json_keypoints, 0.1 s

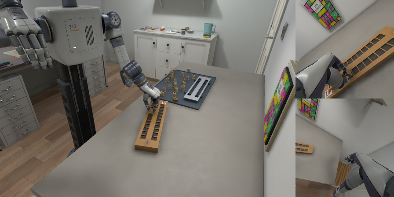R 469 -327 1262, 0 0 -100, 100 0 0, 96, tips 15 -12 123, 21 106 124, 4 106 125, -13 107 122, -28 104 102. L 522 106 913, 1 0 -100, -89 -46 0, 6, tips 17 -32 124, 16 -59 125, 7 -45 63, -10 -43 56, -22 -42 51. Base. Camera 1046 -487 1434, -59 63 -50, 73 69 1
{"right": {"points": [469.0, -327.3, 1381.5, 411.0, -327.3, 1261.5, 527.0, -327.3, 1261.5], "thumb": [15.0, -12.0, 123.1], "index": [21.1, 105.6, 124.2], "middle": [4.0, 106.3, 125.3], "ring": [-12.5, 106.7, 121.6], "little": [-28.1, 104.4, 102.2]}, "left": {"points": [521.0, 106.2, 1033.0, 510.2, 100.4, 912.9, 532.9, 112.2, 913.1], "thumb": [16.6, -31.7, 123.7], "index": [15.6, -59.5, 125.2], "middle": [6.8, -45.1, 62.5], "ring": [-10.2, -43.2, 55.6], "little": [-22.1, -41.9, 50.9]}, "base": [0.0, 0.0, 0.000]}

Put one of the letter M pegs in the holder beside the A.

{"right": {"points": [469.3, -327.9, 1381.4, 411.3, -327.9, 1261.4, 527.3, -327.9, 1261.4]}, "left": {"points": [520.2, 105.4, 1026.9, 511.9, 100.8, 906.9, 529.6, 110.1, 906.9], "thumb": [18.2, -47.4, 118.6], "index": [18.7, -44.4, 119.7], "middle": [6.7, -45.1, 62.5], "ring": [-10.3, -43.5, 55.4], "little": [-21.7, -41.9, 51.1]}, "base": [0.0, -0.1, 0.000]}
